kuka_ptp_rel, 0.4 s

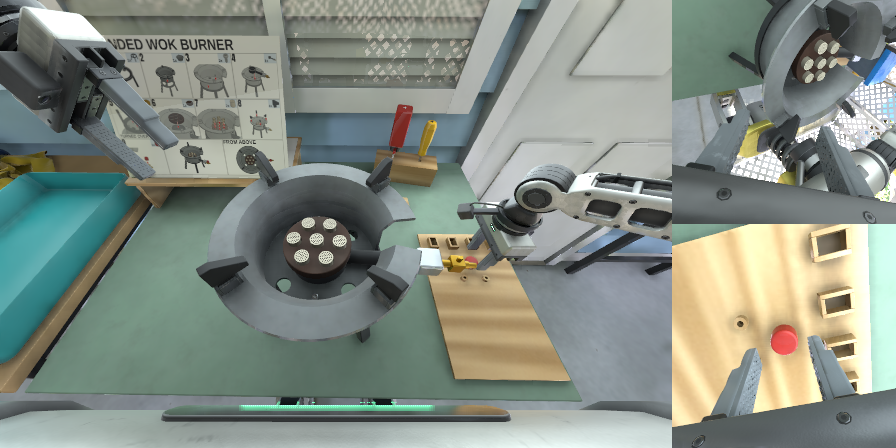R joints 78 70 -101 111 77 -70 -46, 376 -327 45, 0 0 -100, 100 -1 0, 44. L joints 105 68 -89 101 141 -96 36, 349 225 333, -33 -59 -74, 0 -78 63, 62. Torso joints 418. Base. Head 0 52. Camera 115 0 496, 62 0 -79, 0 -100 0

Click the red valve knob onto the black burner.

R: PTP_REL {A1 -2.63, A2 -1.41, A3 -0.86, A4 -1.77, A5 -1.90, A6 2.88, A7 0.52}
